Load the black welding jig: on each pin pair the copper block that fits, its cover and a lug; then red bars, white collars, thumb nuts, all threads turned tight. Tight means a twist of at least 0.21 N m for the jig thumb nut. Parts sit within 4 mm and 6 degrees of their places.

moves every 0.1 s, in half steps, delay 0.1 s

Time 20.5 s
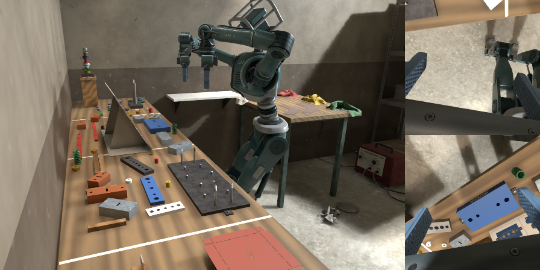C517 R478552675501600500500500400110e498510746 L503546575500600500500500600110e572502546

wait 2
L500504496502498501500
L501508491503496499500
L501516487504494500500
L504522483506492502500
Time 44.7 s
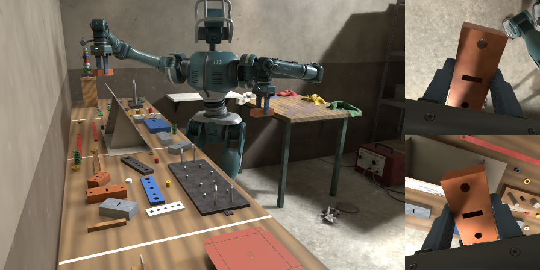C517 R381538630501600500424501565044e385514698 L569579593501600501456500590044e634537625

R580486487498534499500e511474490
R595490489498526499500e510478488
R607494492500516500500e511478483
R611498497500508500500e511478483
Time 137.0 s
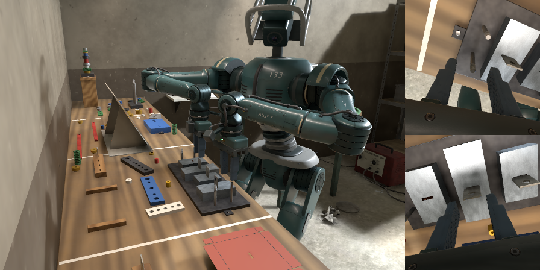C517 R497595504501600501535500406036e448537561 L519595452500600501449499586040e586549419

L553498417500474500500
R500500500 L547504423498476499500
L537510438498480499500
L527516453500484500500
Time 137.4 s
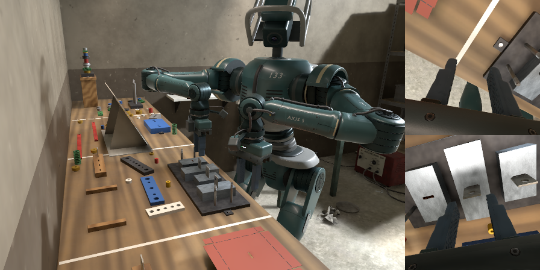C517 R497595504501600501535500406036e448537561 L530594435500600501434499575040e603548416

L516512475
hold
hold
hold
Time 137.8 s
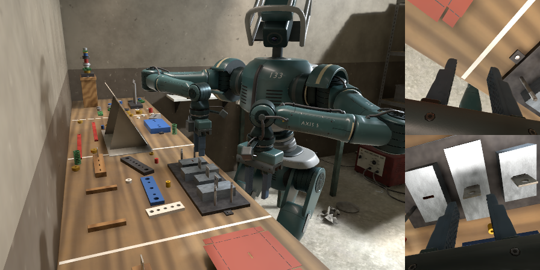C517 R497595504501600501535500406036e448537561 L534596429500600501429499570040e608548417

hold
hold
hold
B500498496
B498495486
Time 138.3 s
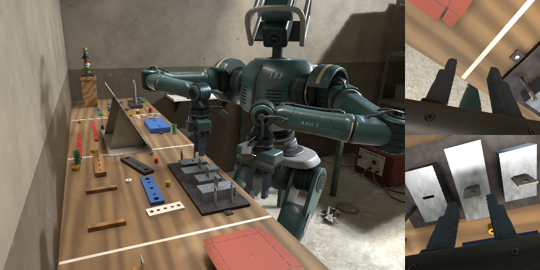C517 R497595504501600501535500406036e448537561 L534596429500600501429499570040e608548417

B496490473
B494484459
B492479447
B491475437
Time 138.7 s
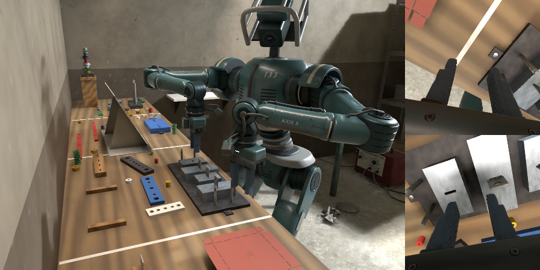C517 R492594516501600501527501404036e448537573 L522596437500600501436499576040e598548418

B489473429
B488471424
B488470421
B488470422
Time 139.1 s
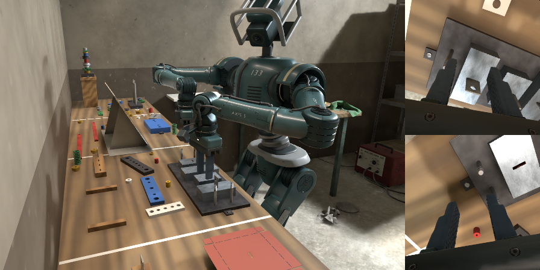C517 R483595545501600500506500400036e452537608 L497596462500600501453499588040e568548427

B488472425
B489474430
B491477438
B493480448
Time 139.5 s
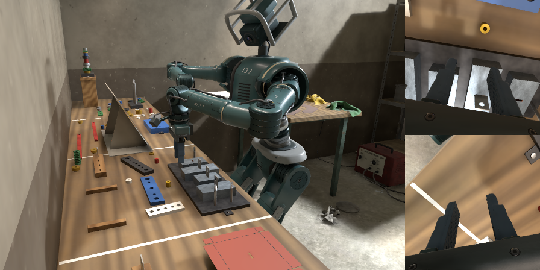C517 R482595579501600500483500402036e468537652 L476596495500600501475499597040e533548447

B494485460
B496490473
B498495487
B501496490
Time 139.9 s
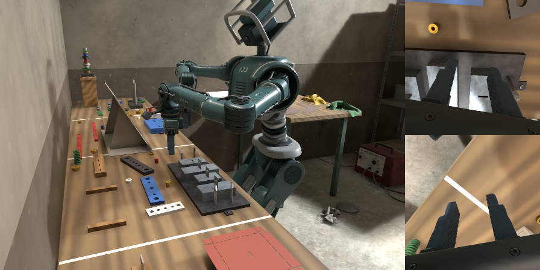C517 R483594591501600500474500403036e476537665 L470596508500600501483499599040e524548454

B502491479
B502484461
B502477445
B502474436
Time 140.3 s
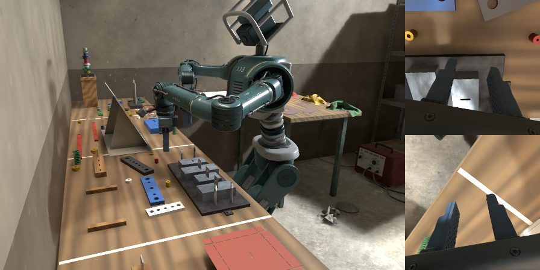C517 R483595602501600500467501406036e480537673 L463596519500600501490499600040e515548461

B502473433
B502475438
B502479448
B502485464
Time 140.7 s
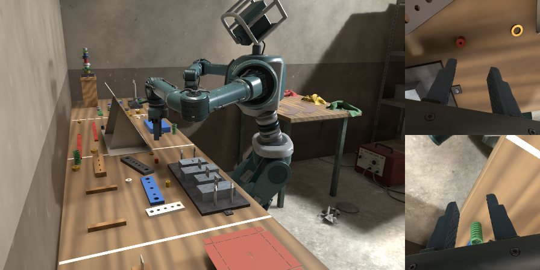C517 R487595630501600500449500414036e501537703 L452596554501600501511499599040e488548488

B501493482
R499500497500500500500 B502496488
B504493479
B507485460
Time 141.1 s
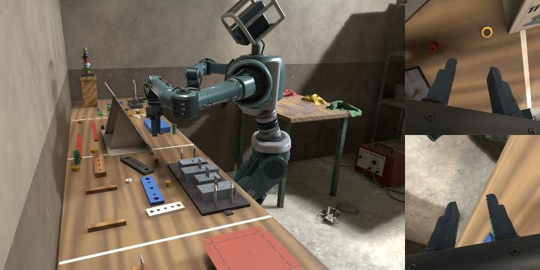C517 R489594635501600500445500417036e505537708 L449596561501600501515499599040e484548493

L498500506498500499500 B509479444
B511475435
B511474433
L501500498 B510476438
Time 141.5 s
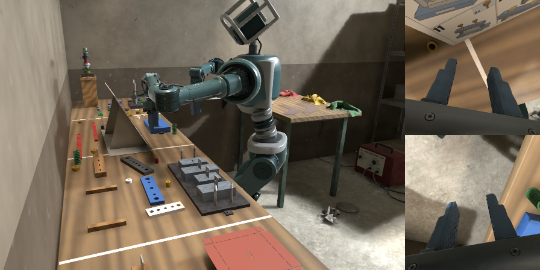C517 R494595657501600500432500427036e520537724 L443596590501600500531499595040e468548514

B508481449
B506487465
B503494483
hold
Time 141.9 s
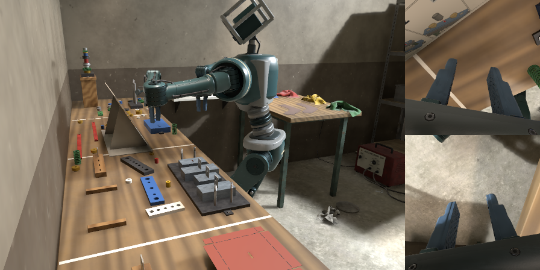C517 R501595674501600499423500436036e538537738 L441596614501600500543500590040e455548539

hold
hold
hold
hold
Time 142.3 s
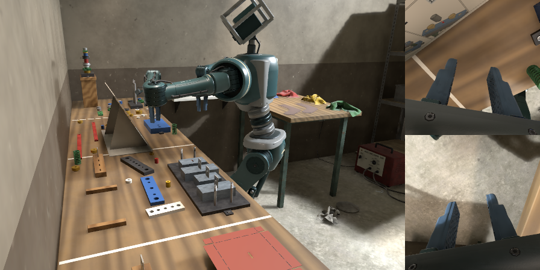C517 R501595674501600499423500436036e538537738 L441596614501600500543500590040e454548540

hold
L499470497
L498438496500502500500
L494410494500506500500
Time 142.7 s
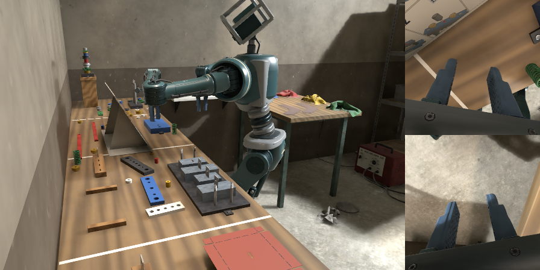C517 R501595674501600499423500436036e538537738 L441590613501600500544499590040e454546540

L492400490500510500500
L488394485500516500500
Re499500502 L487392480500520500500e504418493
L481394474498526499500e512400484
